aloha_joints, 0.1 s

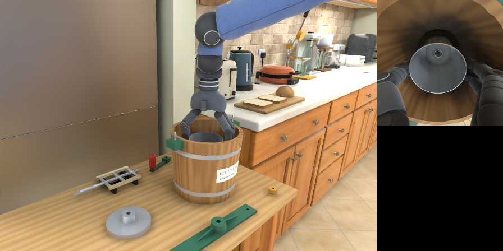R joints -2 126 -16 107 -61 29 -71, 527 -737 163, -1 0 -100, -100 -3 1, 108, tips 0 -71 176, 15 60 178, -15 59 178. Torso joints 491. Base. Camera 290 38 513, 34 -88 -34, -93 -37 2
[-0.043, 2.207, -0.283, 1.875, -1.068, 0.510, -1.248, 0.71, 0.000, -0.071, 0.176, 0.015, 0.060, 0.178, -0.015, 0.059, 0.178, 0.491, 0.000, 0.000, 0.000]

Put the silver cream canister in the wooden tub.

[-0.036, 2.213, -0.283, 1.873, -1.071, 0.518, -1.250, 0.77, 0.000, -0.078, 0.176, 0.015, 0.068, 0.178, -0.015, 0.067, 0.178, 0.492, 0.000, 0.000, 0.000]
